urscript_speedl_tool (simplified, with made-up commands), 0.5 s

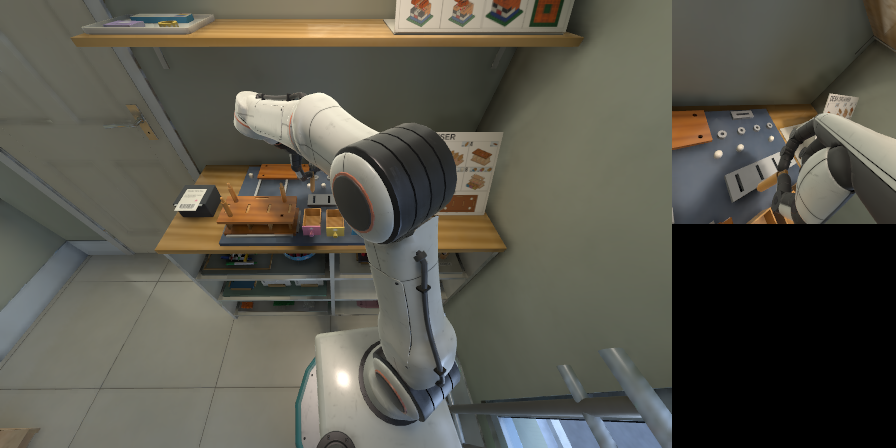R -75 482 612, 4 100 2, 81 -4 59, 0, tips 23 54 154, 31 76 156, 9 64 89, -14 61 80, -31 59 73. Base. Camera 655, 0 77 64, 100 0 0

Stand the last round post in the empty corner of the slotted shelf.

speedl(in_tool([-0.038, -0.220, -0.027, -0.01, 0.01, -0.39]), a=5)
rq_move(255)
set_thumb([0.003, 0.000, 0.000])
set_index([0.000, 0.000, 0.000])
set_middle([0.000, 0.000, 0.000])
set_ring([0.000, 0.000, 0.000])
set_little([0.000, 0.000, 0.000])
set_base([0.000, 0.000, 0.000])
